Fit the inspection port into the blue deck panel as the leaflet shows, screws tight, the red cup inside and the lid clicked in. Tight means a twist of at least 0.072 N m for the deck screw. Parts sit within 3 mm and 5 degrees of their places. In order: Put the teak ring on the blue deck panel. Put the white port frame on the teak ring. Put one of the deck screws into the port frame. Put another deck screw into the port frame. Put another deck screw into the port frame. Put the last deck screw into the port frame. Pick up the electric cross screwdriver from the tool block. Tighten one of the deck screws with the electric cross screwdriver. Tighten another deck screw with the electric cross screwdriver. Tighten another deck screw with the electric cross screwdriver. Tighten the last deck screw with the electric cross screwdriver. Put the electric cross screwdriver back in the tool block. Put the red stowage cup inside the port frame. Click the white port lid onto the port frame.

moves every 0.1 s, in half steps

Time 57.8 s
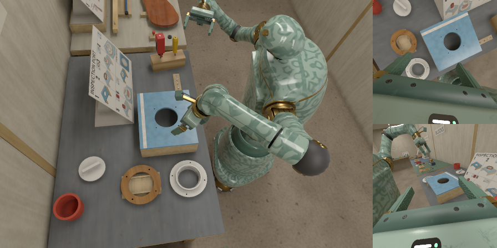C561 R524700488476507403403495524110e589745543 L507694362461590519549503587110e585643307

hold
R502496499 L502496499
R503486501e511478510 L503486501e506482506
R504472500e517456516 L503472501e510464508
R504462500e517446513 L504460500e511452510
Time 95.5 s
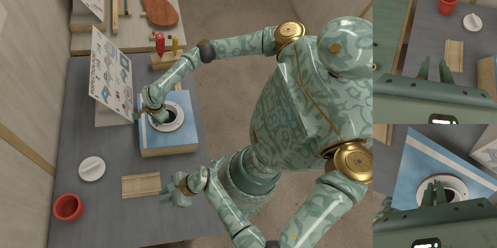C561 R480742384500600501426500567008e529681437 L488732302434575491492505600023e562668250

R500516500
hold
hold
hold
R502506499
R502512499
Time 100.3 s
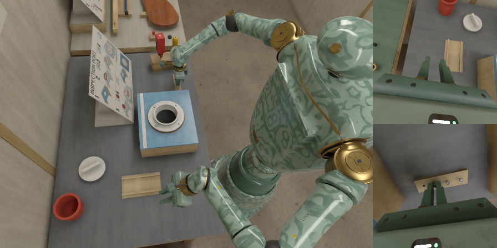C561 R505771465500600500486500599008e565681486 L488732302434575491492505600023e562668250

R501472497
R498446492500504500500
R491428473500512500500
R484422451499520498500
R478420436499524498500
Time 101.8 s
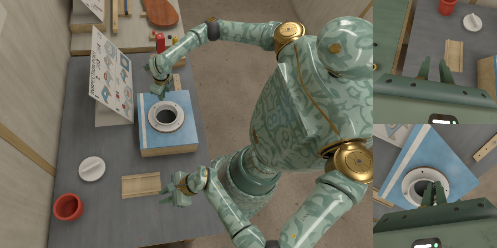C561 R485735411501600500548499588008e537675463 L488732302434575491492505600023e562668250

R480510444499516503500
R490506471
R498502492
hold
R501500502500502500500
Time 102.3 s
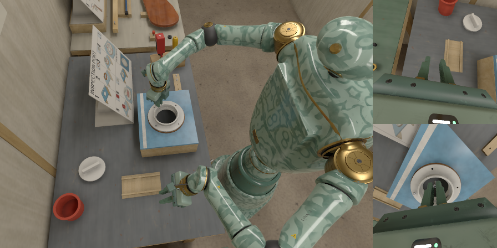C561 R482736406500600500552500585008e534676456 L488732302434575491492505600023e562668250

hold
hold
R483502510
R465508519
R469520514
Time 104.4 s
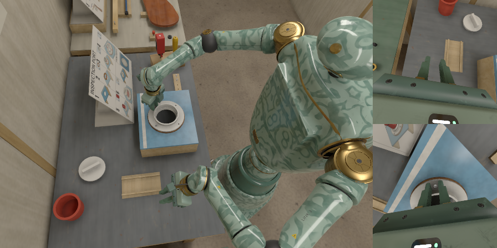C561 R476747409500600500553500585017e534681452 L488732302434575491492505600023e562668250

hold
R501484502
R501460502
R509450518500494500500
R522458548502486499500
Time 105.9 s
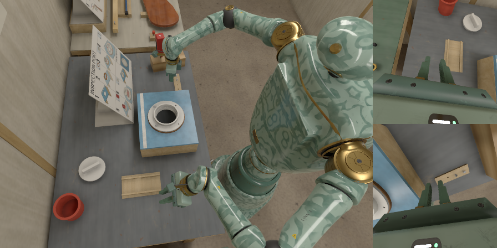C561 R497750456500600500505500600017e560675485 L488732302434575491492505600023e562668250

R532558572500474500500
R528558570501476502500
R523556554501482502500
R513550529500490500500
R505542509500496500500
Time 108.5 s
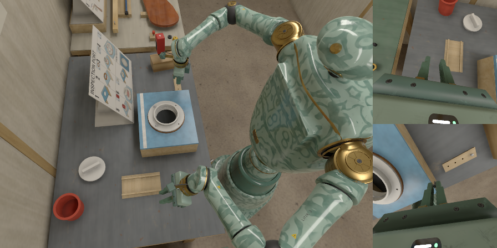C561 R505738441499600500514500599008e560672487 L488732302434575491492505600023e562668250

R503456409499522498500
R503472405500522500500
R505488401500522500500
R507500400500522500500
R505510401500522500500
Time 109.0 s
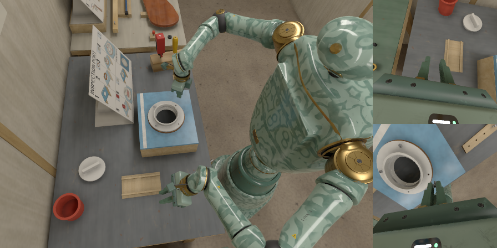C561 R506732414500600500535500594008e546675474 L488732302434575491492505600023e562668250

R503514400500520500500
R505514401498520501500
R504510411498518501500
R504508430498514501500
R504504456498510501500
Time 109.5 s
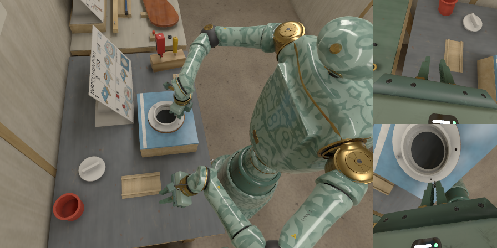C561 R507736389500600500551500586008e535679455 L488732302434575491492505600023e562668250

R501502483
R501500497
hold
hold
R497520502
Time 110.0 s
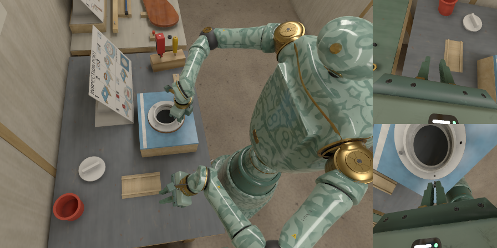C561 R507736387500600500552500585008e534680454 L488732302434575491492505600023e562668250

R491538505
R493534504
R498524501
hold
hold
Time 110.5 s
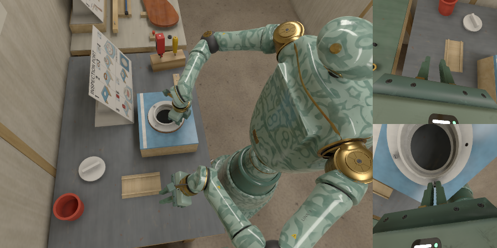C561 R505744387500600500552500585008e536684453 L488732302434575491492505600023e562668250

hold
R500500500
hold
R502506499
R503512501
R503516501
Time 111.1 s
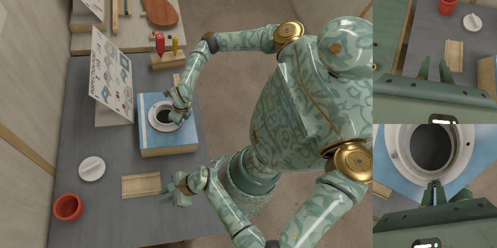C561 R506745387500600500552500585008e536684453 L488732302434575491492505600023e562668250

R500514500
R500508500
hold
hold
R500500500500500500510
R500500500500500500509
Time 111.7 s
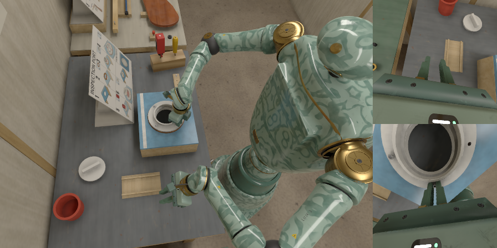C561 R506747387500600500552500585017e537685453 L488732302434575491492505600023e562668250

hold
R502500499
R502484499
R501454502
R499444526500496500500
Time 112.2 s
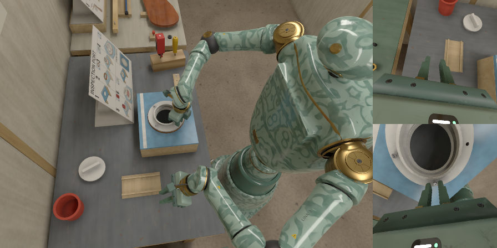C561 R506742387500600500552500585017e536683453 L488732302434575491492505600023e562668250

R499460564500488500500
R499480594500480500500
R498494609501478497500
R496498610501478497500
R497500607500478500500
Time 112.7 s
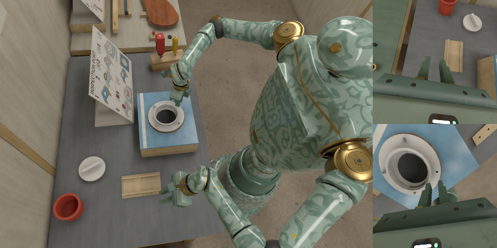C561 R505737412500600500537500593017e545677472 L488732302434575491492505600023e562668250

R497504607500478500500
R497512607502478499500
R496522605502478499500
R497534603500478500500
R496542598500478500500
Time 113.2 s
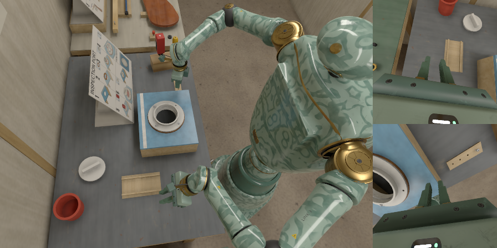C561 R504742441500600500517500599017e559673486 L488732302434575491492505600023e562668250

R498548597501478502500
R497550595501478502500
R496550594500478500500
R496552594500478500500
R498552593501478502500
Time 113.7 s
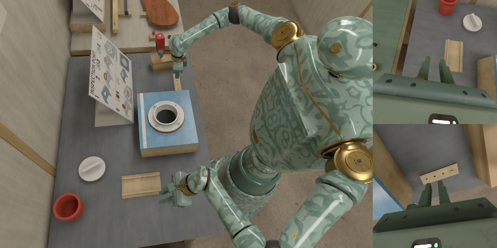C561 R503756468501600500495500600017e566674490 L488732302434575491492505600023e562668250

R499552575501482502500
R498554548501488502500
R498550520
R499536505
R502520499
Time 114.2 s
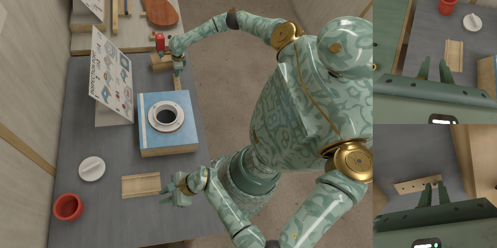C561 R503770480500600500486500599017e566679487 L488732302434575491492505600023e562668250

R501508497
hold
hold
hold
R500500500500498500483 L506494529501510497500
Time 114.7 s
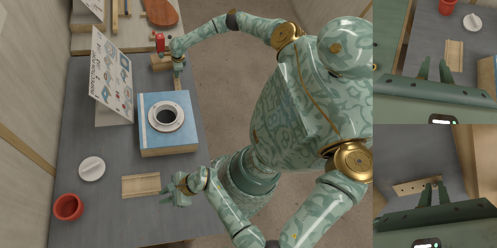C561 R503771480500600500486500599011e565680487 L488732303434575491493505600023e562668250

R502494499 L513488560501520495500
R502472499 L516484581501526495500
R500448493500498500500 L520480598503530493526
R501434467500490500500 L521480604502532492500
R502428438500480500500 L521480604502534492500
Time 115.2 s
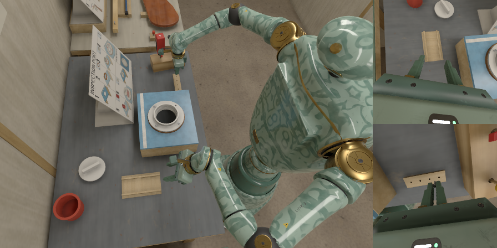C561 R503759475499600501480499598008e567675490 L493727328439579510521504598049e555666257

R503430424499474498500 L522480601502534492500
R503434421499474498500 L522480599502532492500
R502438419499472498500 L519482582503528493500
R500440416499472498500 L514486562502520496500
R501448408499472498500 L507492531501510497500
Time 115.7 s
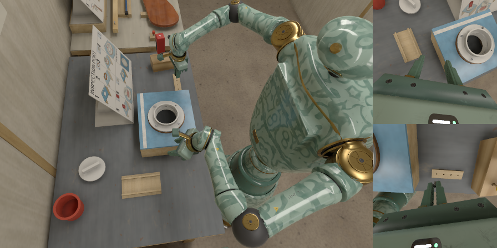C561 R503741452500600500455500589008e564671490 L498722350448582525544501590049e547663268

R501458406500470500500
R501474401500470500500e455510469
R502486398499472498500
R501492397500474500500
R501496401500474500500
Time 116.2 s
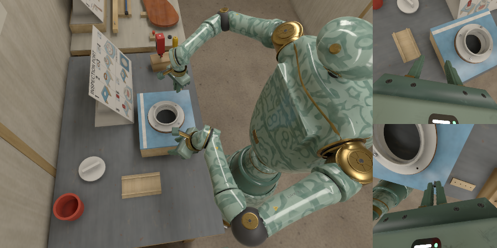C561 R503736425500600500433500574008e552675480 L498722350449582525545500590049e547663269

R502498419500478500500
R503500440500484500500
R501500467
R501500490498498501500
hold
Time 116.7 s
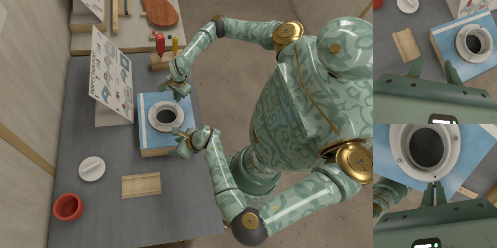C561 R503736414500600500426500567008e546678472 L498722350449582525545500590049e547663269

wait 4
L502500499
hold
hold
hold
R497518499502498499500
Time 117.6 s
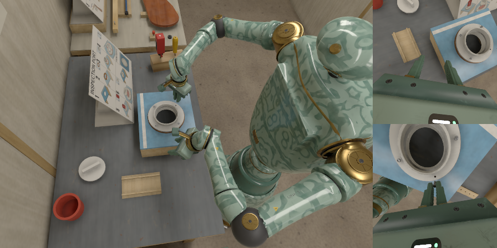C561 R503737414500600500425500567008e546678472 L498723350449582525545500590049e547663268

R493536497
R496534498500500500500
R499522498
R502512499
hold
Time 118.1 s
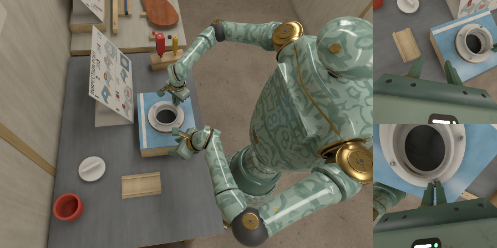C561 R502744413500600500425500566008e546682470 L498723350449582525545500590049e547663268

hold
hold
R500504500
R500512500
R502516499
R503514501
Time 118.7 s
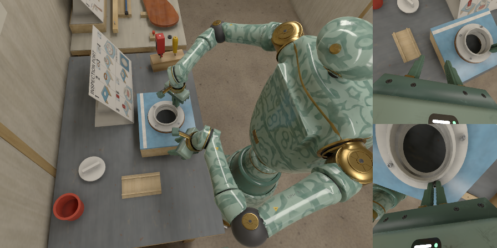C561 R502746413500600500425500566008e546683470 L498723350449582525545500590049e547663268

hold
hold
R500502500500500500510
R500502500500500500509
hold
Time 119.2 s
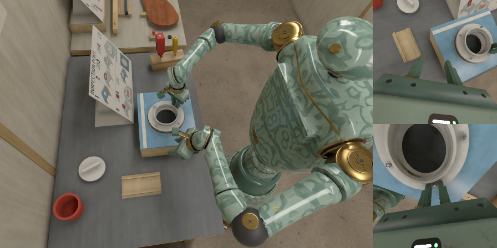C561 R502747413500600500425500566017e546684470 L498723350449582525545500590049e547663268

hold
R502494499
R503468501
R500442504501504502500
R495446522501516506500
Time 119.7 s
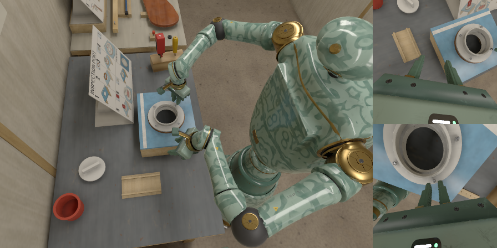C561 R502739414499600500427499568017e546680471 L498723350449582525545500590049e547663268

R489460539501528509500
R485472549502534511500
R485482549503534512500
R485484549503534512500
R484484552503536512500
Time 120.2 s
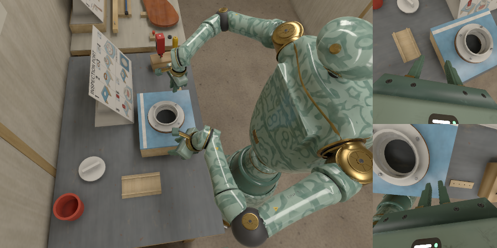C561 R498733428488599505453490588017e551675479 L498723350449582525545500590049e547663268

R484484552503536512500
R487484552503534512500
R487484552503534512500
R486484550501536513500
R486484550501536513500
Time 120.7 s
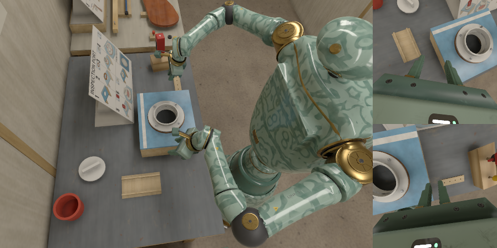C561 R493728442479597512487485598017e556670485 L498723350449582525545500590049e547663268

R487484552503534512540
R487482552504534514540
R486482550504536514538
R486484550503536512500
R487484552503534512500
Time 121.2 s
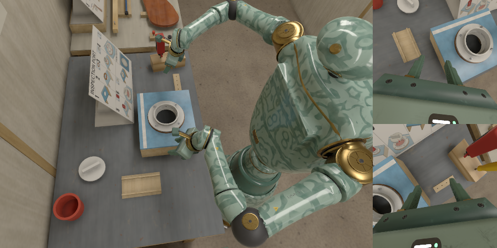C561 R490724457473594523523483596070e560667489 L498723350449582525545500590049e547663268

R487482552503534512500
R487482552503536512500
R487482552503536512500
R489482551503534512500
R489482551503534512500
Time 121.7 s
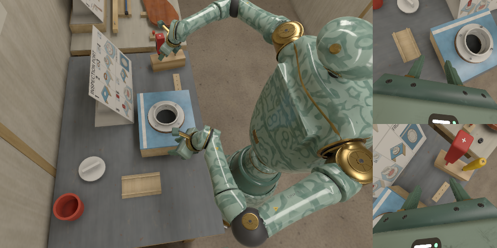C561 R486719471472590534555486582070e562665490 L498723350449582525545500590049e547663268

R490482553504536514500
R490484553504536514500
R489484551503534512500
R489482551503534512500
R489482551503536512500
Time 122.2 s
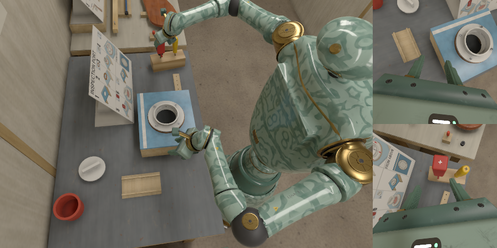C561 R483715486476585546581492558070e562664491 L498723350449582525545500590049e547663268

R489482551503536512500
R490482548503534512500
R492486540503528512500
R495490531502520508500
R499494517502510503500
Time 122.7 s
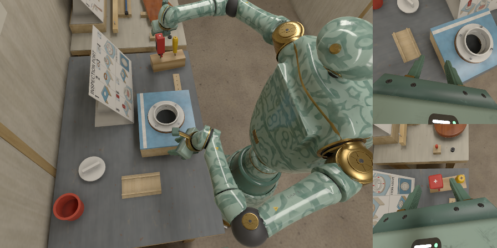C561 R481711497481582553594499535070e560664489 L498723350449582525545500590049e547663268

hold
hold
hold
R497514514500502500500
R492532526500504500500
R492544526501504502500
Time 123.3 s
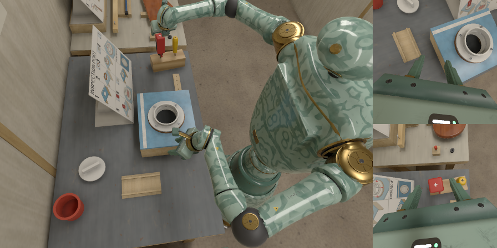C561 R480715500482582554595499533070e560665489 L499723350449582525545500590049e547663268

R493548519501504502500
R496544509
R499540503
R500534500
R502530499
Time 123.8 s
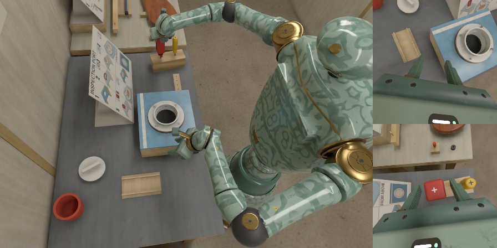C561 R479727503483582555595500531070e558669487 L498723350449582525545500590049e547663268

R502518499
hold
hold
hold
R500498500500500500460
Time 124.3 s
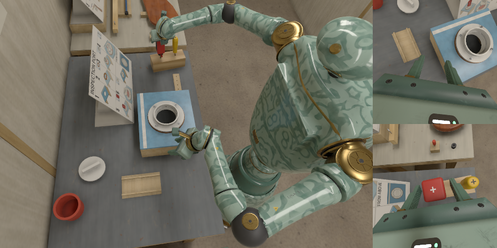C561 R479729503482582555595500531064e558670486 L498723350449582525545500590049e547663268

hold
hold
hold
R502484499
R502460499
R502436499
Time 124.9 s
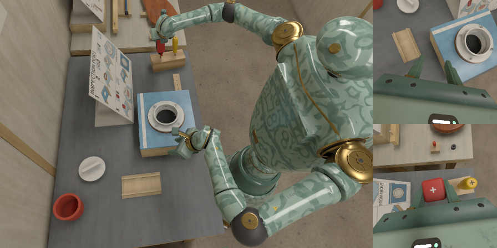C561 R479726503482582555595500531042e559669487 L498723350449582525545500590049e547663268

R502424499500500500500
R502422499
R502422499
R504430484500492500500
R508446455500480500500
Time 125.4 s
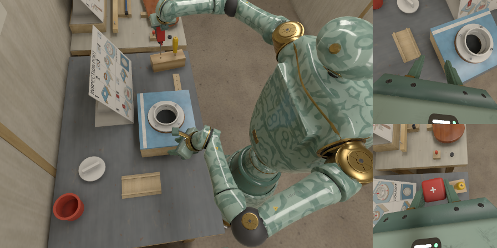C561 R479706501481582554594500534042e560663489 L498723350449582525545500590049e547663268

R513462433501472502500
R515476421500466500500
R518484417500464500500
R517488415500464500500e511488507
R517486415500464500500
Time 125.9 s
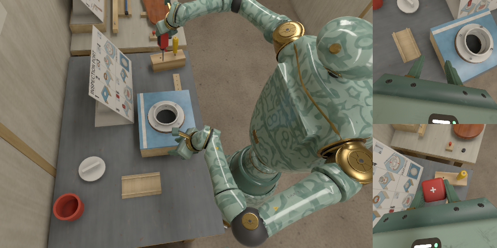C561 R483700480465582546579500561042e564660492 L498723350449582525545500590049e547663268

R518484414499462498500
R518488414499462498500
R517488415500464500500
R517486412500464500500
R517484412500462500500
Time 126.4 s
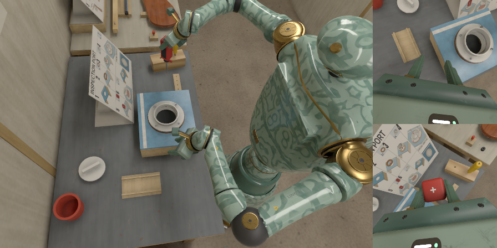C561 R487697457452582531553500584042e564660492 L498723350449582525545500590049e547663269

R520484413500462500500
R520486413500464500500
R520486413500464500500
R518486414500462500500
R520486413500462500500
